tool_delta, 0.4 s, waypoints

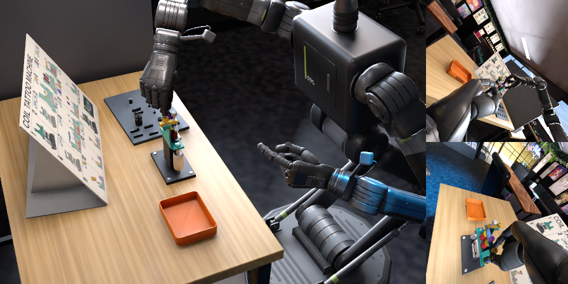R -114 782 1122, 0 100 0, -29 0 -96, 4, tips 15 33 124, 16 59 126, 7 44 74, -9 40 66, -21 39 60. L 167 802 1008, -42 -13 90, 90 2 43, 0, tips 33 -78 95, 29 -110 121, 6 -40 64, -10 -38 59, -22 -38 54. Base. Camera 1798, 0 62 78, 100 0 0

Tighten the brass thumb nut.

R501500500500500599496t502512496i502487494m500500496r500500496l501500496 L500500500t500500501i500500500m500500500r500501500l500500500 B500500500
